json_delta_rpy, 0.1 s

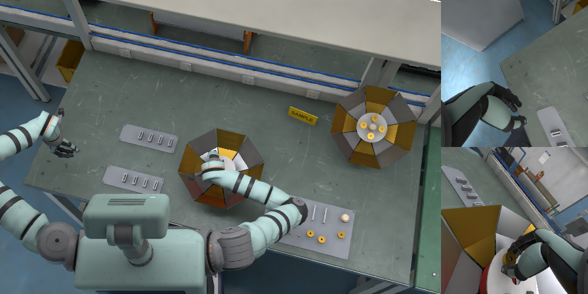R 417 -169 108, -1 1 -100, 100 -5 -1, 19, tips 13 22 105, 20 55 105, 5 53 105. L 428 320 217, -1 -59 -80, 15 -80 59, 16, tips 13 -25 105, 20 -54 105, 6 -54 106. Base. Camera -234 -222 1718, 41 1 -91, 0 -100 -1

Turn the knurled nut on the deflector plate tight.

{"right": {"rotation": {"roll": 0.0, "pitch": 0.1, "yaw": -11.9}, "grip": 0.05}, "left": {"grip": 0.21}}
